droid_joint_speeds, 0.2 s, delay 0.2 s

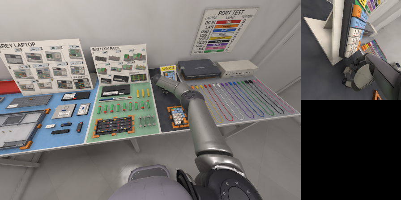R joints 86 16 62 43 -108 -77 109, 647 -219 14, 0 0 -100, 27 -96 0, 6, tips 15 24 91, 16 50 92, 6 36 59, -8 34 52. Torso joints 750. Base. Head -8 52. Camera 126 -11 616, 61 -9 -79, -14 -99 0

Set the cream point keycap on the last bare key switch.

[0.46, 0.93, -0.31, 1.57, -0.52, 0.80, -0.62, 1.00, 0.000, 0.000, 0.000, -0.001, -0.006, -0.002, 0.000, 0.000, 0.000, 0.000, 0.000, 0.000, -0.003, 0.000, 0.000, 0.00, 0.00, 0.00]
